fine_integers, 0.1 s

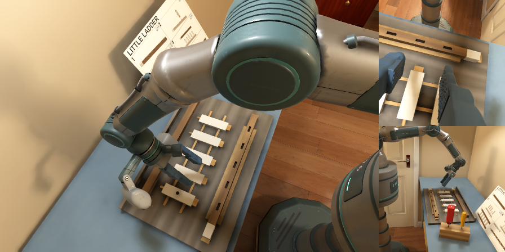R 501 272 154, -55 -15 -82, -24 97 -2, 52. Base. Camera 301 381 800, 41 -32 -85, -75 -66 -11
50096,27162,15375,2959,-25223,1183,5189,0,0,0

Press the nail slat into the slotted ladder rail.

50295,29988,11211,3222,-25178,1109,4888,4,1,0
